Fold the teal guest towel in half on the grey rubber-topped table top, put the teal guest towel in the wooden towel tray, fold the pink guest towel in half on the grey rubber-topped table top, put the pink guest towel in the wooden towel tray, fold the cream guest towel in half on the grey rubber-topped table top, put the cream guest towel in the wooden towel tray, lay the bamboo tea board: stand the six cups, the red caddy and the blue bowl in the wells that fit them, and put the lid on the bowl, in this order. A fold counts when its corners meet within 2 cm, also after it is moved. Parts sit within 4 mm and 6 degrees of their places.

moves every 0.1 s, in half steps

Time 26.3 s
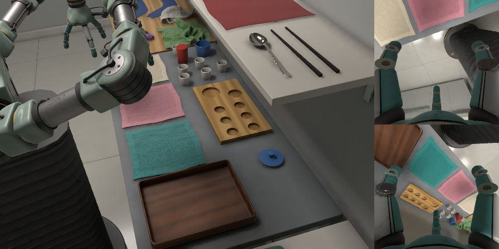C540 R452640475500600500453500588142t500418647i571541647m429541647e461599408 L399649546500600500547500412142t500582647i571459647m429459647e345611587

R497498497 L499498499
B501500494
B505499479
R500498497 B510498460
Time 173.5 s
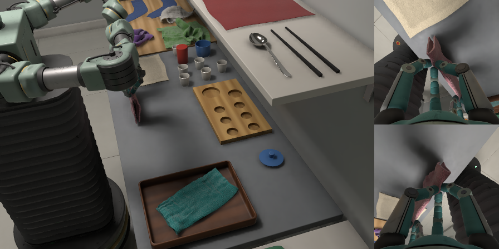C540 R436689524500600500404500473007t500497643i511511648m490511648e445623455 L425689564500600500596500527009t500505644i511487648m491488647e396623627

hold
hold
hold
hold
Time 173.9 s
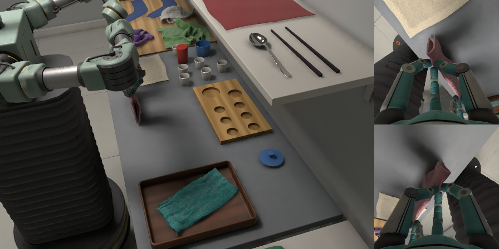C540 R436689524500600500404500473007t500497643i511511648m490511648e445623455 L425689564500600500596500527009t500505644i511487648m491488647e396623627

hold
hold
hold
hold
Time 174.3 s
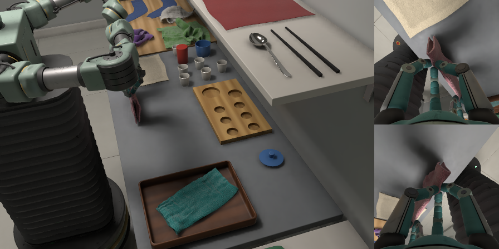C540 R436689524500600500404500473007t500497643i511511648m490511648e445623455 L425689564500600500596500527009t500505644i511487648m491488647e396623627

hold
R489492496 L488492495
R482486495 L481486493
R485484495 L483484496
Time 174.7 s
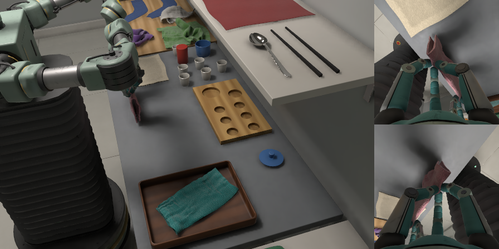C540 R434688524500600500404500473007t500497643i511511648m490511648e445623455 L423688563500600500596500527009t500505644i511487648m491488647e396622627

R493490498 L494490500
R510504502 L508504503
R522518507 L522518507
R535532509499500501500 L535532509500500503500
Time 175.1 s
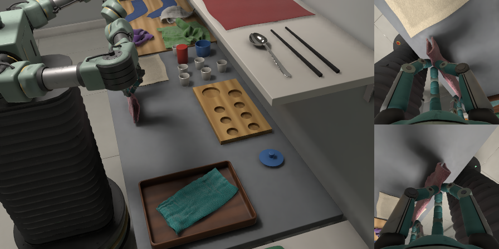C540 R436689524500600500404500473007t500497643i511511648m490511648e445622455 L425689564500600500596500527009t500505644i511487648m491488647e396622627

R540540512498500504500 L542540511498500504500
R547546514498500507500 L549546513498500507500
R553552515498500510500 L551552516497500508500
R557556516496500511500 L558556518496500511500
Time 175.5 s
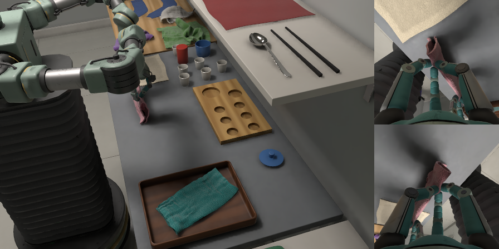C540 R444696526496600499404495473007t500497643i511511648m490511648e446627457 L433696566496600499596504527009t500505644i511487648m491488647e398627626

R561560518496500514500 L563560519496500514500
R564562518495500515500 L564562518496500517500
R565562520495500518500 L565560520495500518500
R565560520495500518500 L565560520495500518500
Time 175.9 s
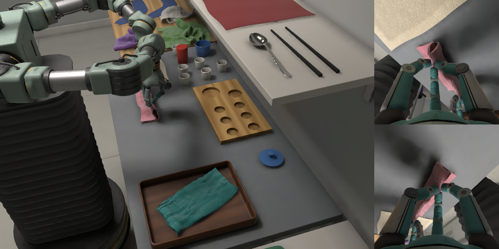C540 R454706529487599496405486473007t500497643i511511648m490511648e446633463 L443706568486599497595514526009t500505644i511487648m491488647e402633621

R564556518496500517500 L564556521493500517500
R561550518496500514500 L558550518495500515500
R554542516498500513500 L554542516495500512500
R547532514498500510500 L547532514498500510500
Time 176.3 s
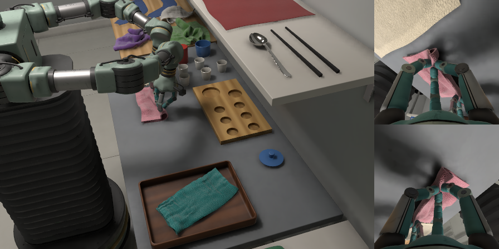C540 R463714532478597494406477474007t500497643i511511648m490511648e446639472 L452714571478597494594523526009t500505644i511487648m490488647e407639613

R539522511498500507500 L539522511498500507500
R528512507498500504500 L528512507
R518506505t500511493 L518506505
hold
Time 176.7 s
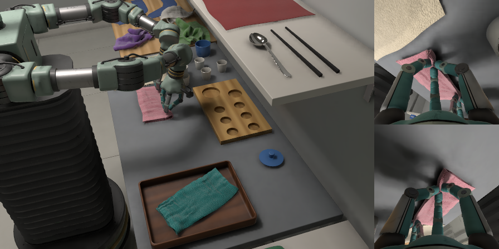C540 R468717533475597493407474474007t500497642i511511648m490511648e445641479 L457717572475597493593526526009t500505644i511487648m490488647e410641607

hold
hold
hold
hold
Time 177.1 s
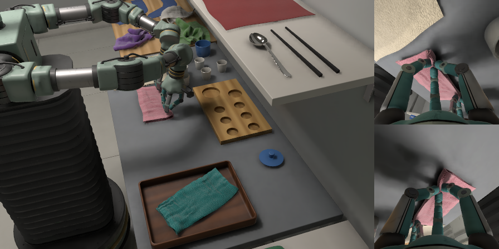C540 R468717533475597493407474474007t500497642i511511648m490511648e445642480 L457717573475597493593526526009t500505644i511487648m490488647e410641606

Lt500509500
Lt500507499
Lt500508499
Lt500511502
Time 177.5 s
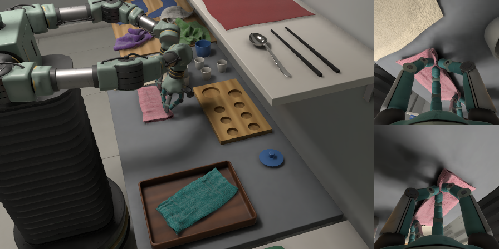C540 R468717533475597493407474474007t500497642i511511648m490511648e445642480 L457717573475597493593526526010t500513644i511493647m490493647e410641606

Lt500513502
Lt500514502
Lt500514502
Lt500514501
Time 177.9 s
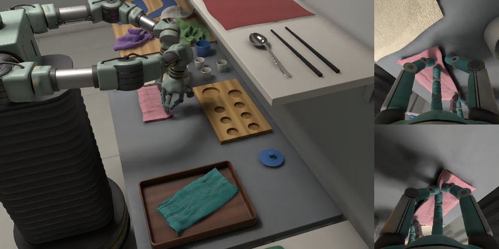C540 R468717533475597493407474474007t500497642i511511648m490511648e445642480 L458717573475597493593526526020t500530646i511494647m490494647e410641606

Lt500512501
Lt500507500
hold
hold
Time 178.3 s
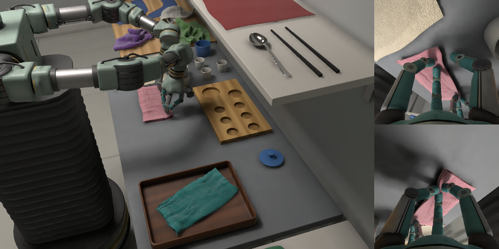C540 R468717533475597493407474474007t500497642i511511648m490511648e445642480 L457717573475597493593526526026t500539647i511494647m490494647e410641606

hold
Rt500490501
Rt500491501
Rt500490501
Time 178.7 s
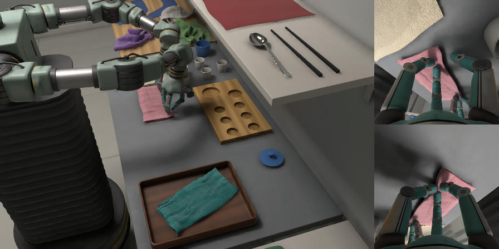C540 R468717533475597493407474474009t500490643i511507648m489508648e445642480 L457717573475597493593526526026t500539647i511494647m490494647e410641606

Rt500488502
Rt500487502
Rt500486502
Rt500486502
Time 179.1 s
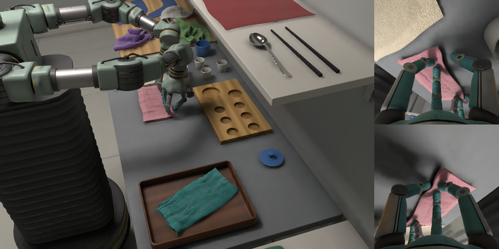C540 R468717533475597493407474474017t500475646i511506647m490506647e445642480 L458717573475597493593526526026t500539647i511494647m490494647e410641606

Rt500485501
Rt500488501
Rt500492500
hold
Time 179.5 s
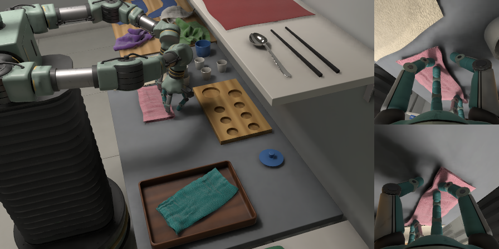C540 R468717533475597493407474474026t500461647i511506647m490506647e445642480 L457717573475597493593526526026t500539647i511494647m490494647e410641606

hold
hold
R499490499 L497490500
R499480499 L497480500
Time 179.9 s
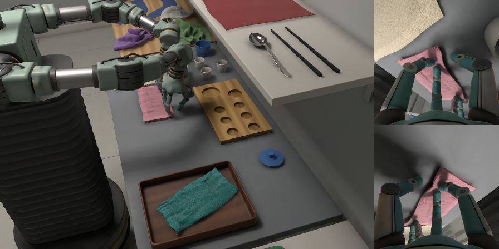C540 R469716533475597493407474474027t500461646i511506647m490506647e445642480 L458717573475597493593526526026t500539647i511494647m490494647e410641606

R499470499 L497470500
R496462498 L497462500
R496460498 L497460500
R496464498 L497464500
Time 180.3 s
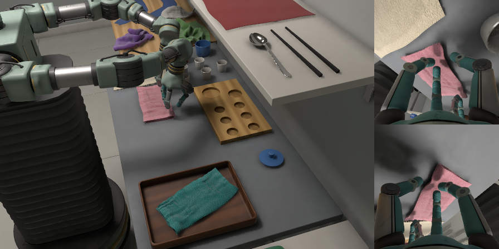C540 R469711533475597493407474474027t500461646i511506647m490506647e445638479 L458711573475597493593526526026t500539647i511494647m490494647e410638607

R496474498 L497474500
L496484498
hold
R497496500
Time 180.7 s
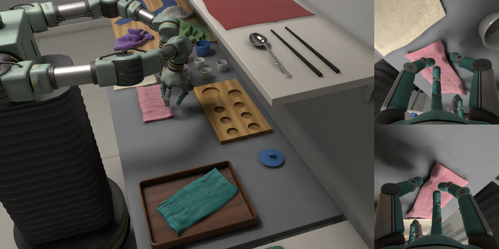C540 R469709533475597493407474474027t500461646i511506647m490506647e445637479 L457709573475597493593526526026t500539647i511494647m490494647e410636607

hold
hold
hold
hold
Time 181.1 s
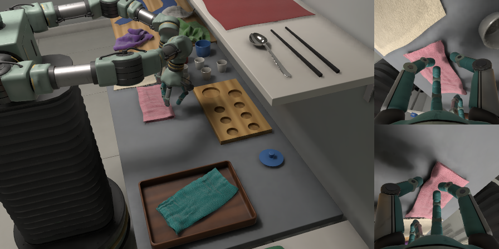C540 R469709533475597493407474474027t500461646i511506647m490506647e445636479 L457709573475597493593526526026t500539647i511494647m490494647e410636607

hold
hold
hold
Lt500487500
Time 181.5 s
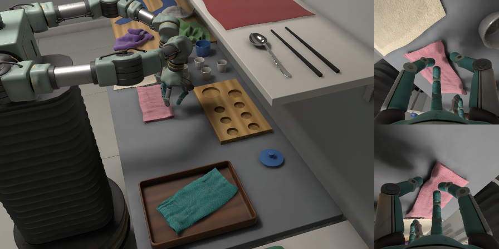C540 R469709533475597493407474474027t500461646i511506647m490506647e445636479 L457709573475597493593526526026t500539647i511494647m490494647e410636607

hold
hold
hold
hold
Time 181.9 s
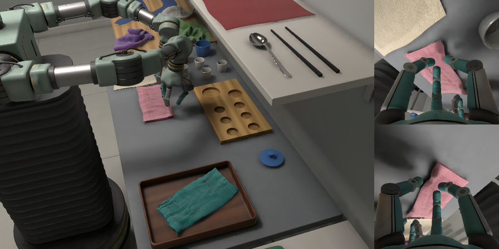C540 R469709533475597493407474474027t500461646i511506647m490506647e445636479 L457709573475597493593526526018t500526647i511494647m490494647e410636607

hold
hold
hold
hold
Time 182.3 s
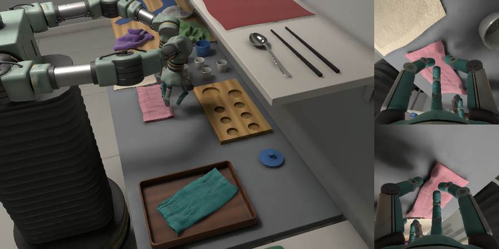C540 R469709533475597493407474474027t500461646i511506647m490506647e445636479 L457709573475597493593526526018t500526647i511494647m490494647e410636607

Rt500512500
hold
Rt500511500
hold
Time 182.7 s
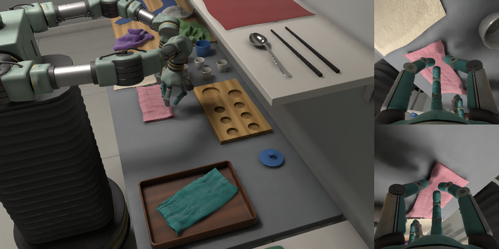C540 R469709533475597493407474474019t500472646i511506647m490506647e445636479 L457709573475597493593526526018t500526647i511494647m490494647e410636607

hold
hold
hold
hold
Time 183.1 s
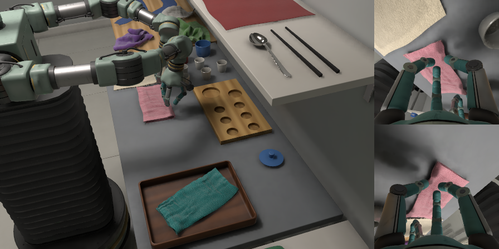C540 R469709533475597493407474474018t500473646i511506647m490506647e445636479 L457709573475597493593526526018t500526647i511494647m490494647e410636607

hold
R495508497500500497500 L496508498500500497500
R493520498502500496500 L494520500
R492534497 L494534500502500496500
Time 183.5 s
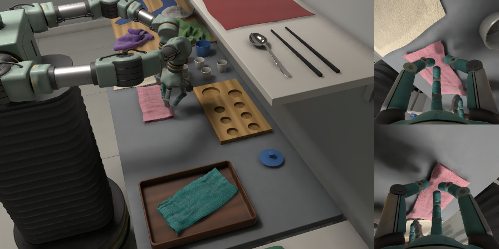C540 R468711533476597493407476474018t500473646i511506647m490506647e445637479 L457711573476597493593525526018t500526647i511494647m490494647e410637608

R493540498502500496500 L494540500503500495500
R496538498 L496538498
R497530497 L496530498
R499522499500500497500 L496522498
